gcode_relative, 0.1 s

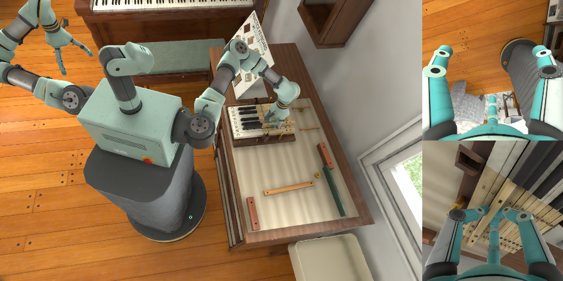R 381 -509 76, -5 -2 -100, 92 39 -5, 6, tips 0 -15 145, 5 7 142, -5 7 142. L 289 454 300, 0 0 -100, 64 -77 0, 142, tips 0 82 147, 71 -41 147, -71 -41 147. Base. Camera -339 -325 1082, 47 8 -88, 27 -96 5

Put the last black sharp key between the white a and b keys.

T1 G91 G1 X0.0 Y0.0 Z0.0 A0.0 B0.0 C0.0 S14.6
